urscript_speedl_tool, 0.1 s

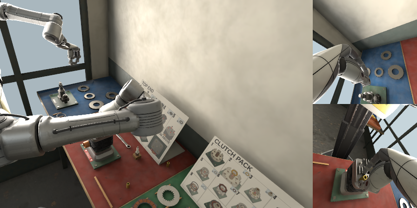R -154 714 777, 0 100 -2, -99 0 -17, 11, tips 16 32 134, 16 73 136, 7 46 78, -11 43 71. L -417 588 1164, 0 100 0, -40 0 -92, 0, tips 19 -44 122, 19 -58 123, 7 -47 74, -11 -45 65. Base. Camera 1757, 6 58 82, 99 -11 0

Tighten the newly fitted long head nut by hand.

speedl(in_tool([-0.013, 0.003, -0.001, 0.00, 0.00, 0.00]), a=5) # right
rq_move(230) # right
set_thumb([0.000, 0.000, 0.000]) # right
set_index([0.000, 0.000, 0.000]) # right
set_middle([0.000, 0.004, 0.010]) # right
set_ring([0.000, 0.000, 0.000]) # right
speedl(in_tool([0.000, 0.000, 0.000, 0.00, 0.00, 0.00]), a=5) # left
rq_move(255) # left
set_thumb([0.000, 0.000, 0.000]) # left
set_index([0.000, 0.000, 0.000]) # left
set_middle([0.000, 0.000, 0.000]) # left
set_ring([0.000, 0.000, 0.000]) # left
set_base([0.000, 0.000, 0.00])
